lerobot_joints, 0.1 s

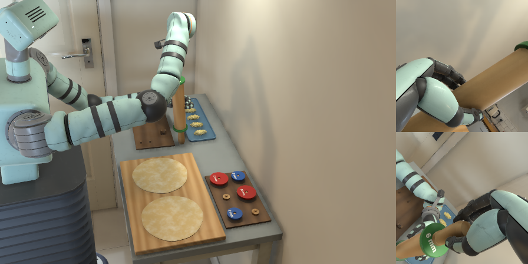R joints 100 27 -43 67 125 -100 7, 528 57 348, 9 1 -100, 10 99 2, 20, tips 12 21 104, 18 54 105, 3 55 105. L joints 40 18 -5 69 144 -77 32, 547 69 179, -42 -87 26, -91 42 -7, 39, tips 15 -13 105, 18 -64 105, 3 -64 106. Torso joints 260. Base. Camera 139 -1233 979, 29 78 -56, 94 -33 3
{"right_j1.pos": 99.7, "right_j2.pos": 27.1, "right_j3.pos": -42.9, "right_j4.pos": 67.0, "right_j5.pos": 125.1, "right_j6.pos": -100.4, "right_j7.pos": 7.4, "right_grip.pos": 25, "right_thumb_x.pos": 12.2, "right_thumb_y.pos": 21.4, "right_thumb_z.pos": 104.4, "right_index_x.pos": 18.2, "right_index_y.pos": 54.0, "right_index_z.pos": 104.8, "right_middle_x.pos": 3.2, "right_middle_y.pos": 54.8, "right_middle_z.pos": 105.0, "left_j1.pos": 39.8, "left_j2.pos": 17.5, "left_j3.pos": -5.5, "left_j4.pos": 69.1, "left_j5.pos": 143.8, "left_j6.pos": -77.5, "left_j7.pos": 32.4, "left_grip.pos": 48, "left_thumb_x.pos": 14.6, "left_thumb_y.pos": -13.3, "left_thumb_z.pos": 104.6, "left_index_x.pos": 18.4, "left_index_y.pos": -64.4, "left_index_z.pos": 105.5, "left_middle_x.pos": 3.1, "left_middle_y.pos": -64.5, "left_middle_z.pos": 105.6, "t1.pos": 260.1, "forward.pos": 0.0, "left.pos": 0.0, "turn_left.pos": 0.0}

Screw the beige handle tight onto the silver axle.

{"right_j1.pos": 100.7, "right_j2.pos": 32.5, "right_j3.pos": -49.2, "right_j4.pos": 79.3, "right_j5.pos": 111.0, "right_j6.pos": -91.3, "right_j7.pos": 35.5, "right_grip.pos": 7, "right_thumb_x.pos": 14.2, "right_thumb_y.pos": 40.4, "right_thumb_z.pos": 98.4, "right_index_x.pos": 17.2, "right_index_y.pos": 43.0, "right_index_z.pos": 100.8, "right_middle_x.pos": 3.4, "right_middle_y.pos": 48.2, "right_middle_z.pos": 102.4, "left_j1.pos": 39.7, "left_j2.pos": 17.6, "left_j3.pos": -5.5, "left_j4.pos": 69.0, "left_j5.pos": 143.7, "left_j6.pos": -77.5, "left_j7.pos": 32.6, "left_grip.pos": 30, "left_thumb_x.pos": 15.4, "left_thumb_y.pos": -38.0, "left_thumb_z.pos": 98.5, "left_index_x.pos": 17.4, "left_index_y.pos": -50.0, "left_index_z.pos": 102.4, "left_middle_x.pos": 3.2, "left_middle_y.pos": -54.9, "left_middle_z.pos": 103.1, "t1.pos": 259.7, "forward.pos": 0.0, "left.pos": 0.0, "turn_left.pos": 0.0}
